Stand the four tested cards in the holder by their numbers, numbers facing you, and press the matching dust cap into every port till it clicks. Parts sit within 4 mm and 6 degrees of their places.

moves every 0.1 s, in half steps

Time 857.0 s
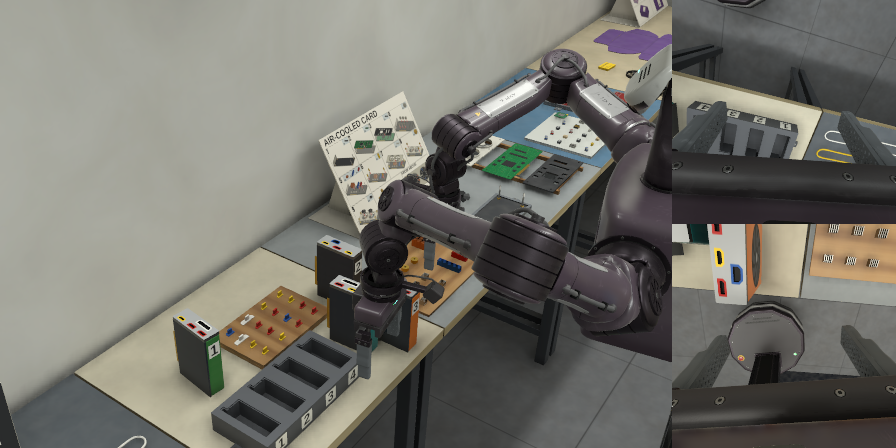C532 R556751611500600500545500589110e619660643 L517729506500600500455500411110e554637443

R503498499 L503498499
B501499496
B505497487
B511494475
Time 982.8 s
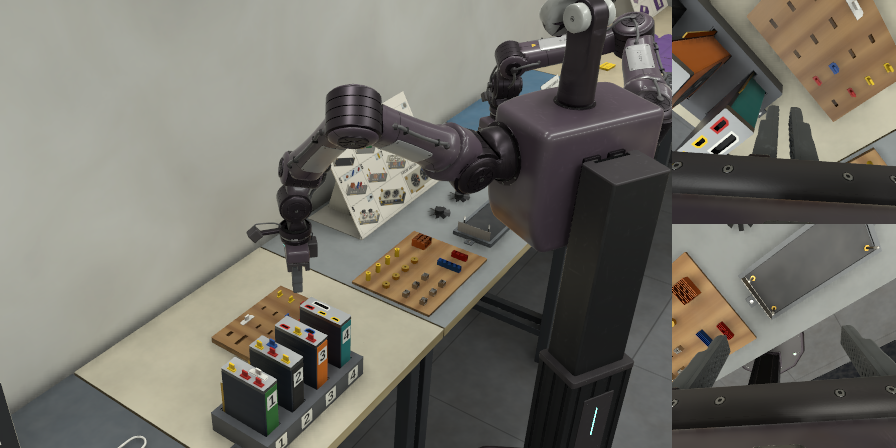C532 R607751719500600500591500542110e677660706 L478767602501600500481500598010e507642554

L501570561501440503500
L502578550502440501500
L501582540500440500500
L502580532500442500500
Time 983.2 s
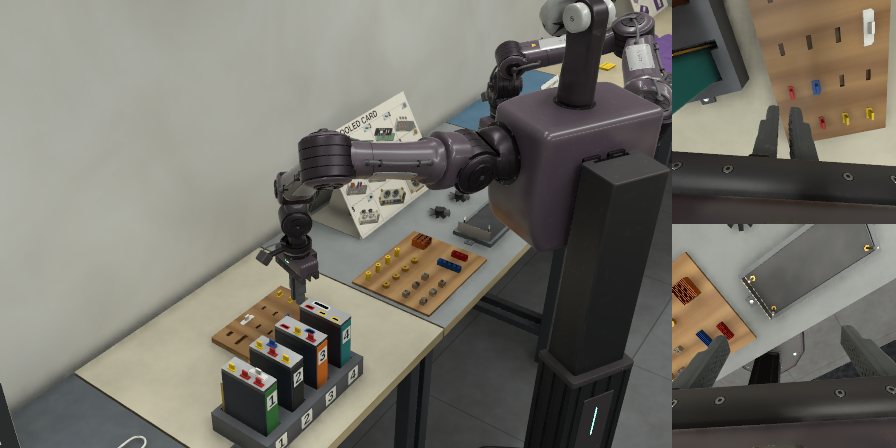C532 R607751719500600500591500542110e677660705 L478785613501600500439500580010e496665558

L504572521499446502500
L502558513499460502500
L503544507502476501500
L503528502502488501500
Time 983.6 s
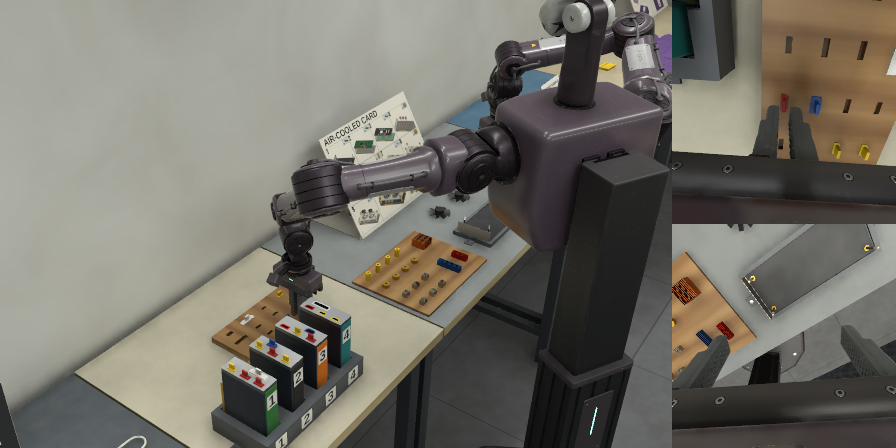C532 R607751719500600500591500542110e677660705 L478797616500600500421500561010e493680559

L503514499
hold
L503500499
hold
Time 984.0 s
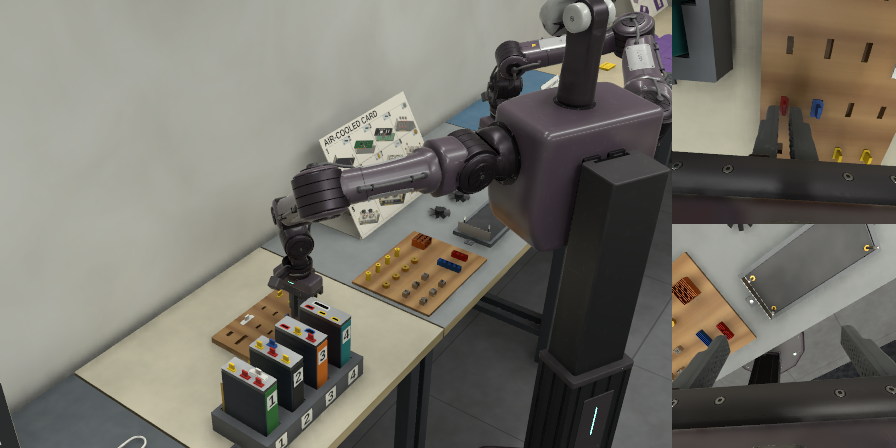C532 R608751719500600500591500542110e677660705 L478799616500600500420500560010e493682559

hold
L501508498
L503520499
L503518499
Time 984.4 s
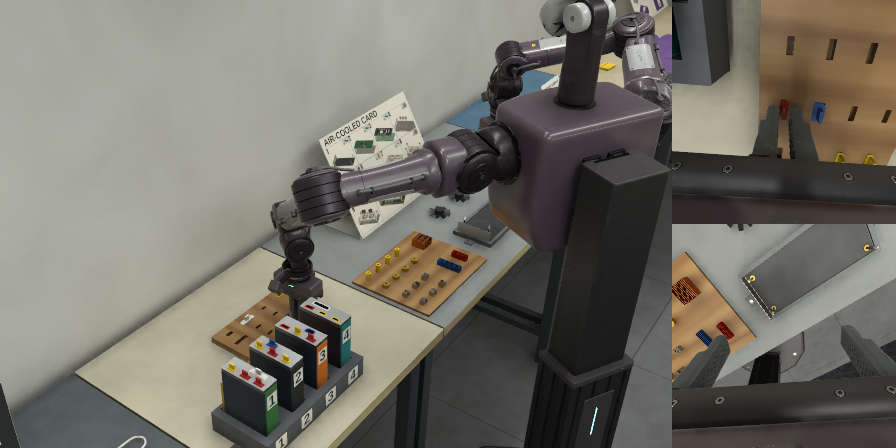C532 R608751719500600500591500542110e677660706 L478802616500600500420500560010e493684560

L501508498499502502490
L503502499
L504500500500500500500
L503498499
